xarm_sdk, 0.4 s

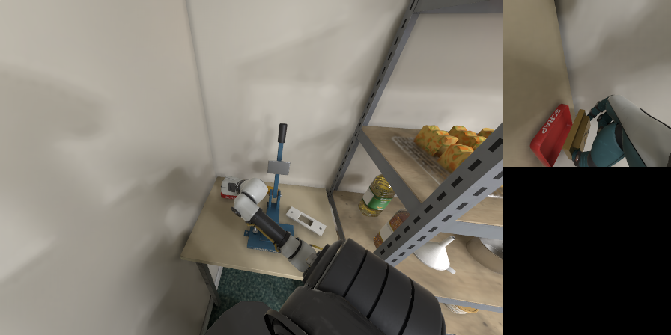R 505 -382 103, 50 -57 -65, 75 66 0, 35, tips 15 13 124, 15 81 126, 6 45 63, -10 43 56, -22 42 50. Base. Head -44 38. Camera 59 -64 658, 56 -54 -62, -69 -72 1
arm.set_servo_cartesian([505.1, -382.0, 103.4, -180.0, 49.5, 131.6])
arm.set_gripper_position(309)
arm.move_thumb(14.9, 13.1, 124.3)
arm.move_index(15.4, 81.3, 125.7)
arm.move_middle(6.4, 44.7, 63.1)
arm.move_ring(-10.1, 43.5, 55.7)
arm.move_little(-22.1, 41.8, 50.5)
base.move(0.0, 0.0, 0.0)
head.move(-43.8, 38.0)

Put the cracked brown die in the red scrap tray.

arm.set_servo_cartesian([539.2, -406.3, 83.7, -180.1, 50.1, 128.4])
arm.set_gripper_position(176)
arm.move_thumb(14.8, 39.1, 119.4)
arm.move_index(17.8, 53.2, 119.6)
arm.move_middle(6.4, 44.8, 63.1)
arm.move_ring(-10.2, 43.7, 55.5)
arm.move_little(-21.7, 41.9, 50.4)
base.move(-0.1, 0.1, 0.0)
